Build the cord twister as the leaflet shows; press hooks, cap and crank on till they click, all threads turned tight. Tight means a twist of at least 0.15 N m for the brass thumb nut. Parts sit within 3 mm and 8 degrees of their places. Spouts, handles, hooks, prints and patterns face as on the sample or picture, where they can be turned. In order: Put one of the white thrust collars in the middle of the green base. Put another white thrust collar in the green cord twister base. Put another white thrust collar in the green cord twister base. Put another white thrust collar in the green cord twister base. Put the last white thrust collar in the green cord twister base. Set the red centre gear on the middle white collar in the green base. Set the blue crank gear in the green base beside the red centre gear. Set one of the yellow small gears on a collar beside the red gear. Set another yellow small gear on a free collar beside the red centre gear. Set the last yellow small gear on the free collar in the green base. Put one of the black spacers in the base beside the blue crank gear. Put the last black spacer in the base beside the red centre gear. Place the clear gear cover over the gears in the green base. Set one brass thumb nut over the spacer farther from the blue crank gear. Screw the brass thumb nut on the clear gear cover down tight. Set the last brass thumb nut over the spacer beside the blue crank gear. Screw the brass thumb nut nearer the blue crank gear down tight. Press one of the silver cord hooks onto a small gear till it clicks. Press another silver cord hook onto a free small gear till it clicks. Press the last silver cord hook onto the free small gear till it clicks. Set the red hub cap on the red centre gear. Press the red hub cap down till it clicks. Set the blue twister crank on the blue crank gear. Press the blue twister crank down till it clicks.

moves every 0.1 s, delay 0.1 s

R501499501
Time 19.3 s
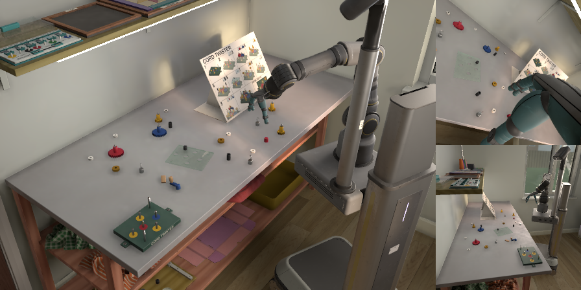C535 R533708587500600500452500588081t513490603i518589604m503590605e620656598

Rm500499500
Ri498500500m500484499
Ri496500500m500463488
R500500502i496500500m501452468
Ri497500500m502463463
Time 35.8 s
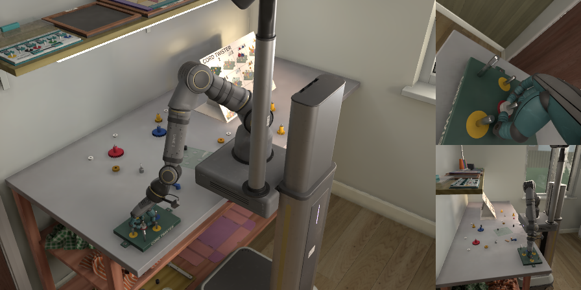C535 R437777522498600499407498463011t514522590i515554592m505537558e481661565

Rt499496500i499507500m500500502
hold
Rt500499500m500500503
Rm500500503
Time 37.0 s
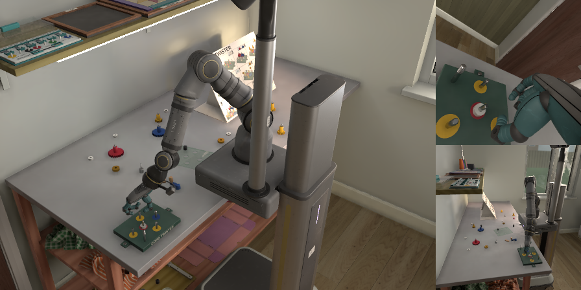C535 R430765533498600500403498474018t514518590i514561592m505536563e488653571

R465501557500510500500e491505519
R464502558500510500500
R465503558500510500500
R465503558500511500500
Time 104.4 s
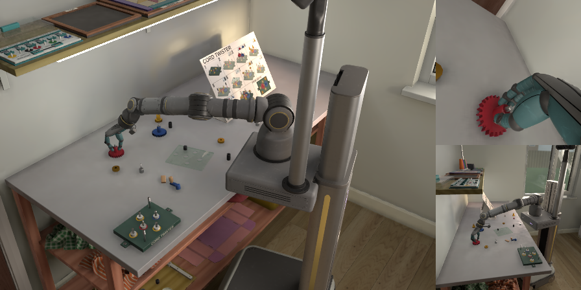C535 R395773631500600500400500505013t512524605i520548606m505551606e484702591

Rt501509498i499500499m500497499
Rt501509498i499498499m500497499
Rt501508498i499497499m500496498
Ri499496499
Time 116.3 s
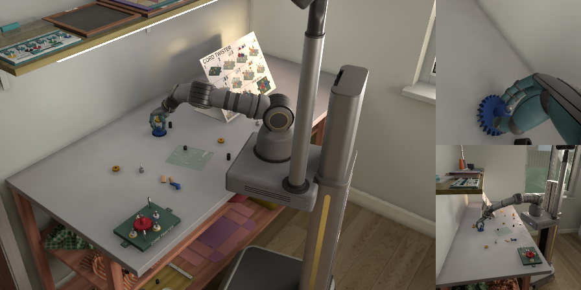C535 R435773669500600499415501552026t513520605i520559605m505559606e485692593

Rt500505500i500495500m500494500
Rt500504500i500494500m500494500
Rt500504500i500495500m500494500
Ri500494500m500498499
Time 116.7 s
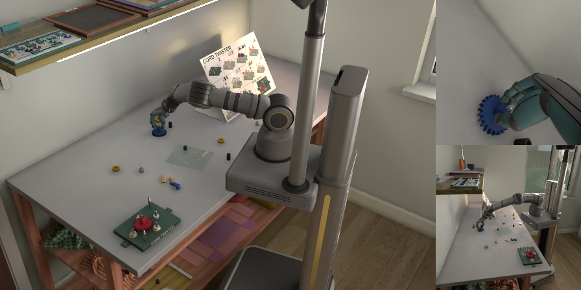C535 R435773669500600499415501552014t513526605i520552606m505552606e485692593

Rt500500499i500494500
Rt500504498i500498499m500496498
Rt501509497i499498498m500494498
Rt501511497
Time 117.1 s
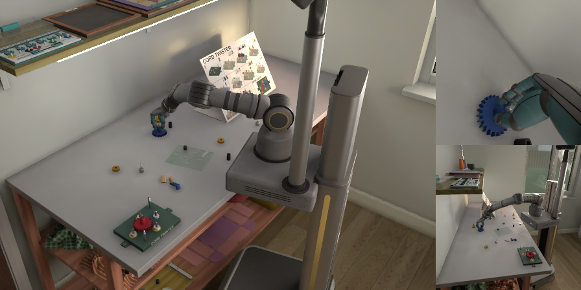C535 R435773669500600499415501552012t513525604i520549606m506551605e485692593

Rt501510498i499498499
R500498500i499497499
R500493500t500509498i499496499
R500484500500499500500
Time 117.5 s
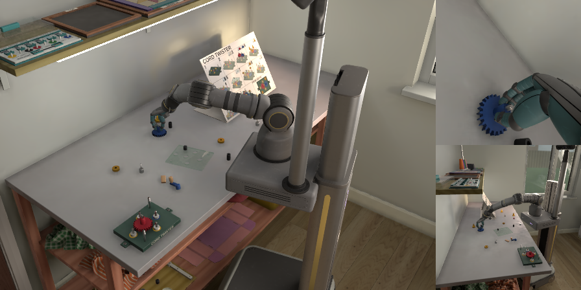C535 R435773669500600499415501552011t513527604i520550605m506551606e485691593

R501468500500497500500
R501455497500494500500t500510497
R502454481500490500500m499494498e506471482
R503462462500486500500e507470471
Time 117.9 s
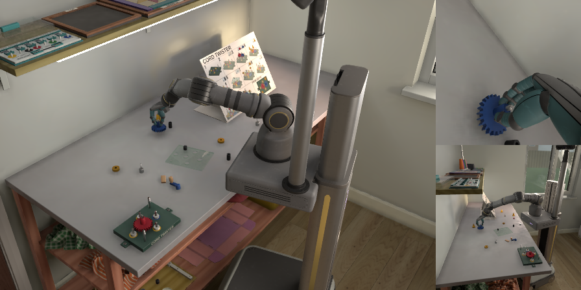C535 R435762669500600500413500549011t513527605i520550605m506551606e487684591

R504477445500484500500i499495499e509471462
R505488437500485500500t500511497e511473459
R505495434500485500500i499495498e513476459
R505498433499486500500e515479460
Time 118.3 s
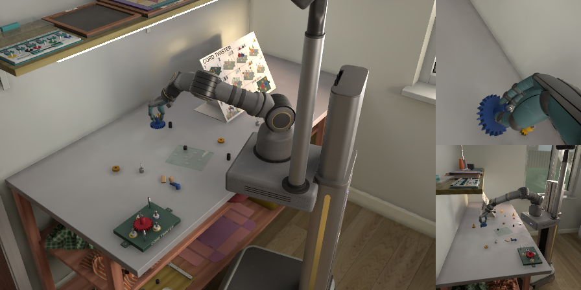C535 R437754651500600500406500533011t513527604i520550606m505550606e490675577

R505500433499486499500
R505500433499486499500
R505500433500486499500
R505500433500486500500e523484467
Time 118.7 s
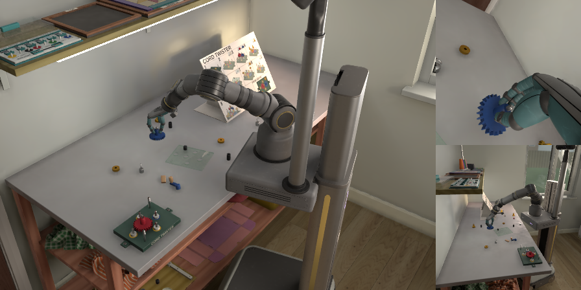C535 R439754629500600500401500517011t513527605i520550605m505551606e497668565

R506500433500486500500e524486468
R506500434499486500500e525487470
R505500434499486499500
R505500434499486499500
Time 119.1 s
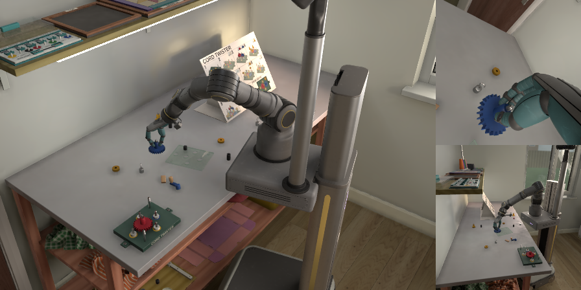C535 R441754606500600500400500501011t513527605i520550605m505551606e506663555

R505500434500486500500
R505499434500486500500
R505499434499486500500t499511496e527492482
R505499434499486500500
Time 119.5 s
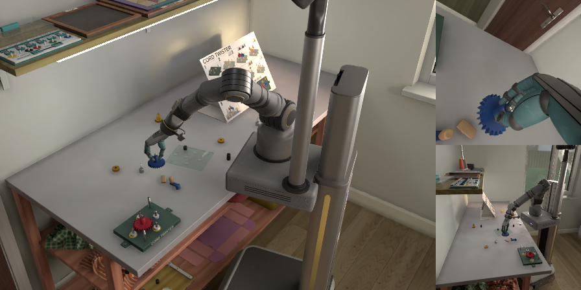C535 R443754583500600501401500485011t513527605i520550605m505551606e515659548

R505500434499486500500
R505500435500486500500
R505500434500486500500
R505500435500487500500e519500488
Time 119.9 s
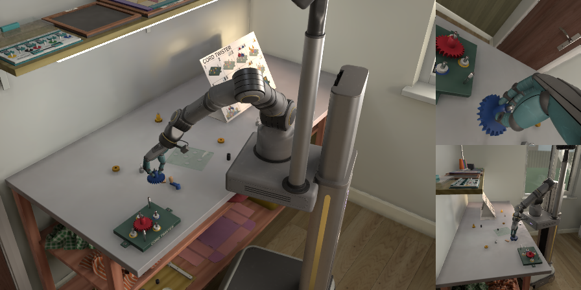C535 R445754561500600500405500469011t512527604i520550605m505551606e523658544

R504502435499487500500e515504487
R504506439499487499500e511508486
R503512453500490500500
R503516469500493500500
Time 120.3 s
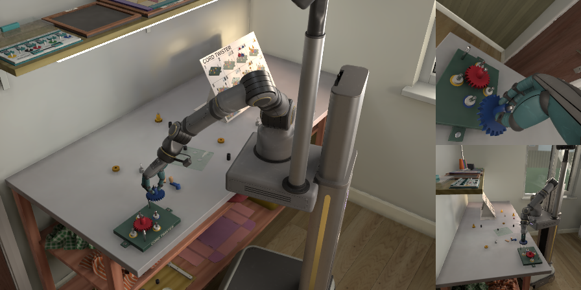C535 R446756539501600500411501455011t512527604i520550605m505551606e527660539

R501513486
hold
hold
hold
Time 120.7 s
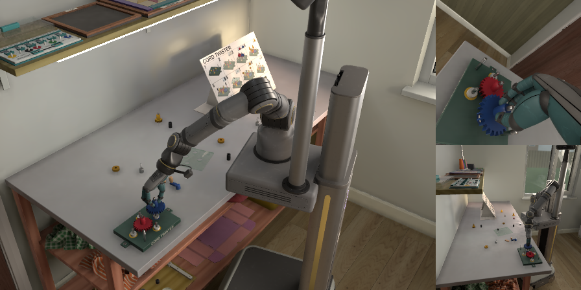C535 R447760533500600501413501451011t512527604i520550605m505551606e527662537

hold
Rt500511497m500493497
hold
R500499502
hold
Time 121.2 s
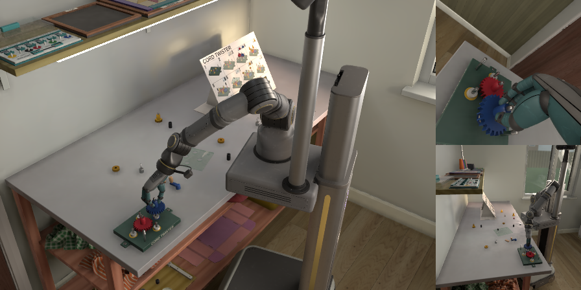C535 R447760533500600500413500451011t512527604i520550605m505551606e527662537

hold
R501501501501498502500
R501504500502497503500
R501506500502497504500
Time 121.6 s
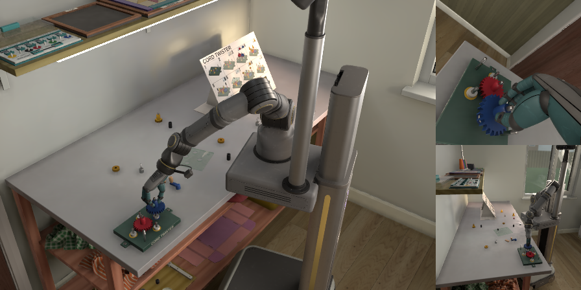C535 R447760534499600501413500450011t512527604i520550605m505551606e527663537

R500508500502497503500
R500510501
R500512501501499501500
R500514501
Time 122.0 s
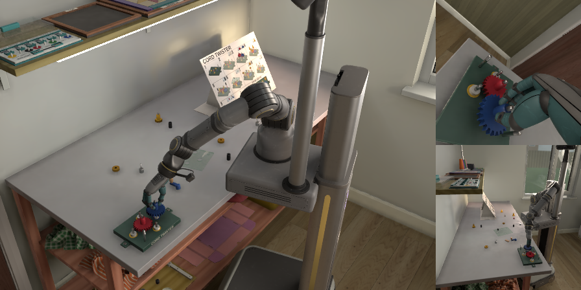C535 R447763533496600503415498448011t512527604i520550605m505551606e527666534

R500513501
R500510501
hold
hold
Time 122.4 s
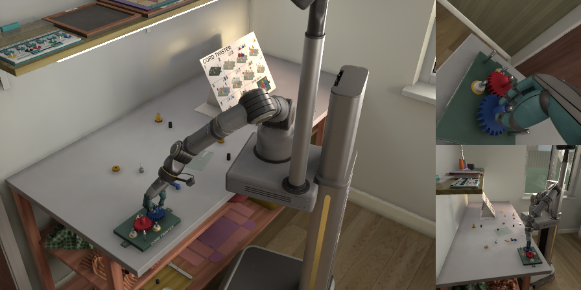C535 R447767533496600503415498448011t512527604i520550605m505551606e526669533

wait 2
Rt500506499i500498500m500496499
Rt500499500i500499500m500499500
Ri500501500m500501500
Rt500499500i500502500m500502500
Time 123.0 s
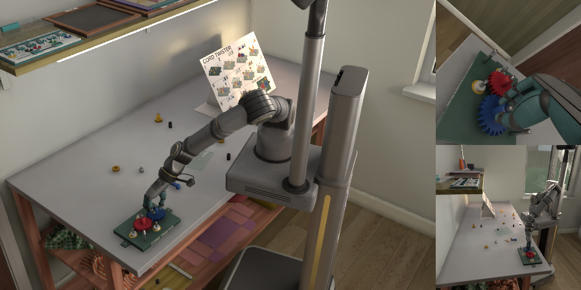C535 R447767533496600503415498448013t512526605i520550605m505551606e526669533

Rt500498500i500503500m500503500
Rt500497500i500503500m500503500
Rt500493500i500508500m500509499
Rt500495500m500507499
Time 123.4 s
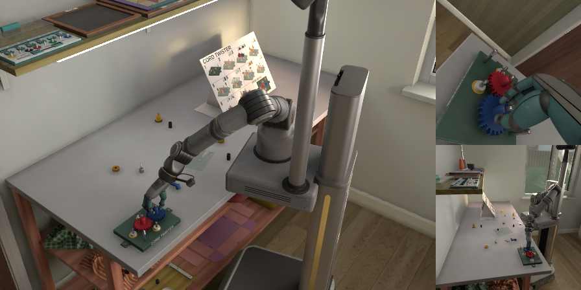C535 R447767533496600503415498448018t512523605i520553605m505554606e526669533

Rm500505499
hold
hold
hold
R500494501
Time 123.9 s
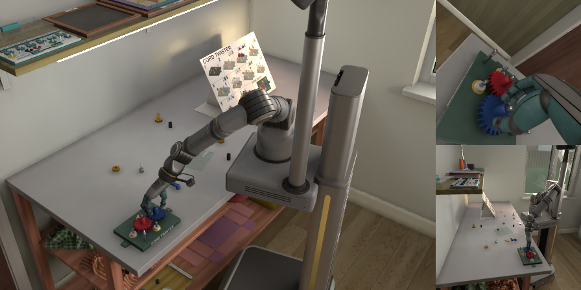C535 R447767533496600503415498448029t512519605i520560605m505561605e526669533

R500485501
R499477511499502500500
R498473529499505500500
R497477548499509500500
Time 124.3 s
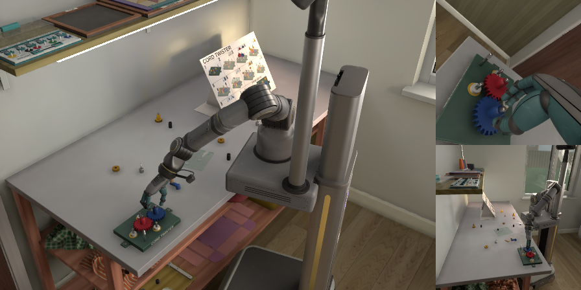C535 R447761536496600503414498449029t512519605i520560605m505561605e527664536

R496485561499511500500
R495494566499512500500
R495499569499512500500
R495501569499513500500
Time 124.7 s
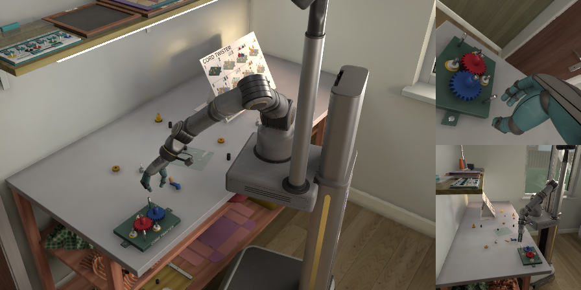C535 R445758557496600502408497461029t512519605i520560605m505561605e522661541

R495501570500513499500e473507512
R495501569500513499500
R495501569500513499500
R495501569499513500500
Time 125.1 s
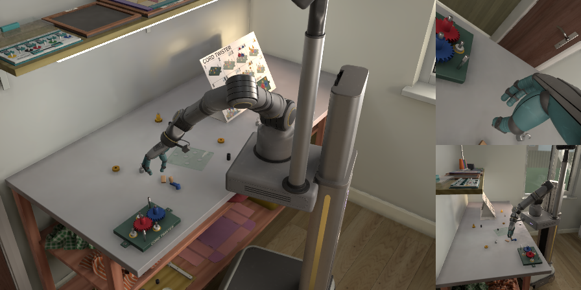C535 R443758580497600502403498475029t512519605i520560605m505561605e513663546

R495501569499513500500
R495501569499512500500
R495501569500512500500e471515527
R496502569500513500500e472517529
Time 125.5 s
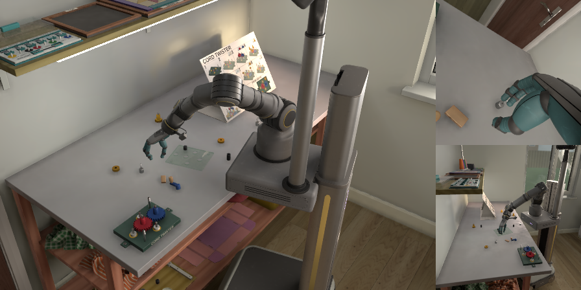C535 R441759606498600501400498492029t512519605i520560605m505561605e502667555

R496502568500513500500e474517531
R496501568499513500500e475516535
R495501569499513500500e477517538
R495501569499513500500e480518540
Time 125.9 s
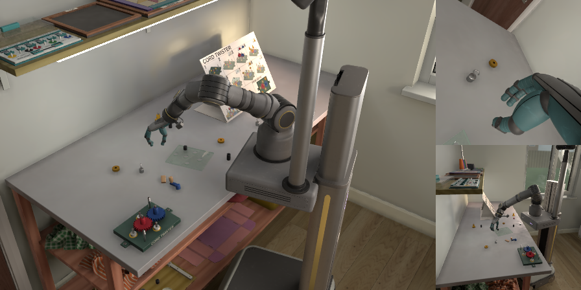C535 R439759625498600501400498505029t512519605i520560605m505561605e494673566

R495501569500513500500e483519541
R496501568500512500500e486519542
R496501568500512500500e488521543
R496501568500512500500
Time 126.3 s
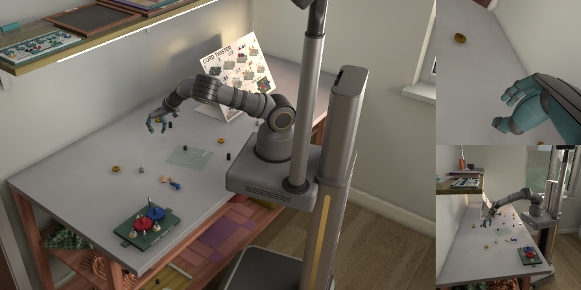C535 R437760648499600500402499519029t512519605i520560605m505561605e488679580

R495501568500513500500
R495501568500513500500
R495501568500513500500
R496502568500513500500e506530551
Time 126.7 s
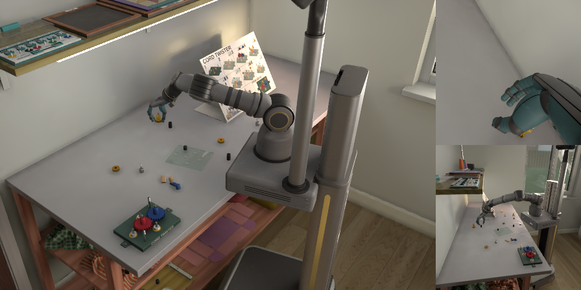C535 R435760671499600500406500533029t512519605i520560605m505561605e487687597

R495502568500513500500
R496504559500511500500
R496506546500509500500
R498507529
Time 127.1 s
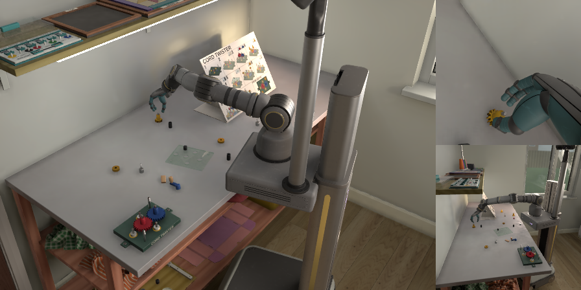C535 R434762692500600499411501546029t512519605i520560605m505561605e491697614

R498505515
R499502506501501501500
hold
hold
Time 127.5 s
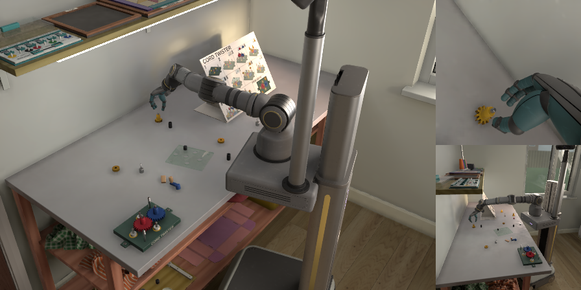C535 R434763695500600500412500548029t512519605i520560605m505561605e493700618

hold
hold
R500499499
hold
R500500498
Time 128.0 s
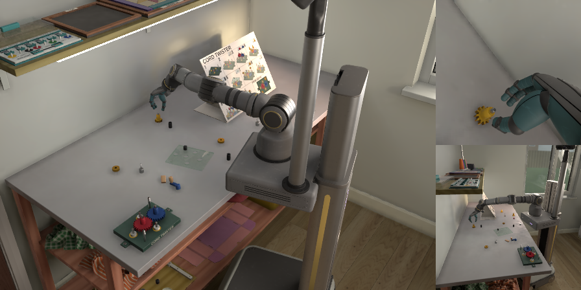C535 R433763695500600500412500548029t512519605i520560605m505561605e493700617

R500500499
hold
hold
R499505500
R497512500
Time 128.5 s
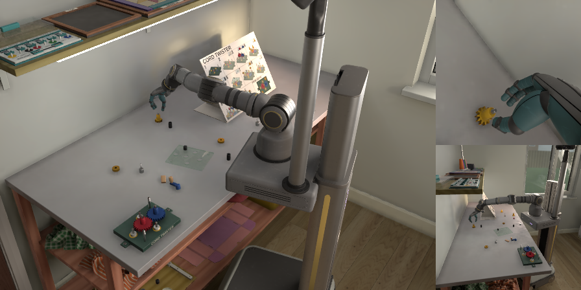C535 R433763695500600500412500548029t512519605i520560605m505561605e493700617

R496520500
R497525500
R499523500
R500518500
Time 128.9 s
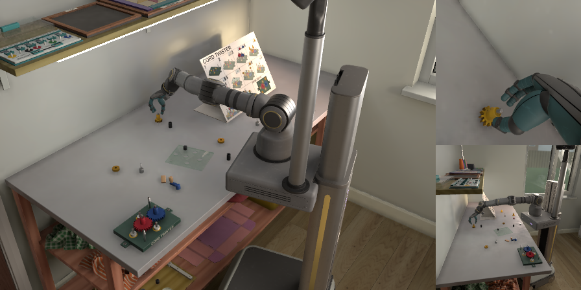C535 R432770695500600500412500548029t512519605i520560605m505561605e494704619

hold
R500504500
hold
hold
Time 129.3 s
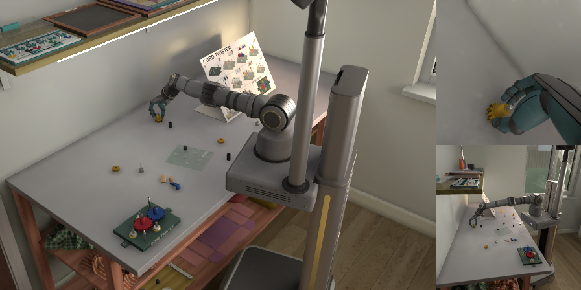C535 R432773695500600500412500548029t512519605i520560605m505561605e495706620

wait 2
Rt501504500i500497500m500497500
Rt501506500i500495500m500495500
Ri500495500
Rt500505500i500495500m500495500
Rt500504500i500494500m500495500
